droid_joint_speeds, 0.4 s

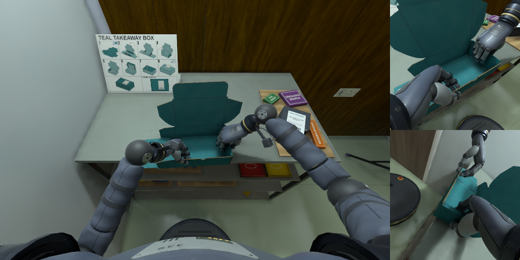R joints 30 35 -39 93 -102 80 120, 459 -140 834, -4 0 -100, -6 100 1, 10, tips 13 37 122, 20 62 124, 5 62 123, -12 62 120, -27 62 109. L joints -1 12 -22 125 24 -81 36, 394 33 869, -20 -48 -85, -98 14 15, 6, tips 15 -35 124, 21 -57 125, 4 -56 125, -12 -54 121, -28 -53 109. Torso joints 736. Base. Head 0 54. Camera 123 0 1438, 59 0 -81, 0 -100 0

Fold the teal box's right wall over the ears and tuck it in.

[0.00, 0.00, 0.00, 0.00, 0.00, 0.00, 0.00, 1.00, 0.000, 0.000, 0.000, 0.000, 0.000, 0.000, 0.000, 0.000, 0.000, 0.000, 0.000, 0.000, 0.000, 0.000, 0.000, 0.12, 0.29, 0.27, 0.10, 0.54, 0.05, -0.36, 1.00, 0.001, 0.002, 0.001, 0.001, 0.010, 0.001, 0.000, -0.010, 0.001, 0.000, 0.000, 0.000, 0.000, 0.000, 0.000, 0.000, 0.000, 0.000, 0.000, 0.00, 0.00]
